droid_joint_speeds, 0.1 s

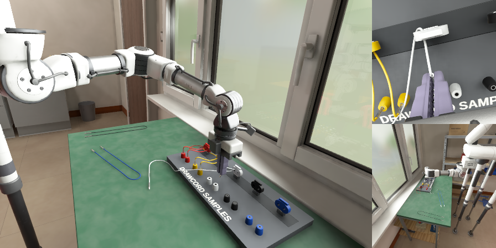R joints -28 95 104 100 -91 -75 -71, 723 -182 63, 2 1 -100, -2 -100 -1, 4. Torso joints 650. Base. Camera 323 -628 452, 47 80 -37, 87 -49 3

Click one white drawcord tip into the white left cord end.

[-0.19, 0.38, 0.17, 0.93, 0.88, 0.32, -1.01, 1.00, -0.008, 0.000, 0.000, 0.00]
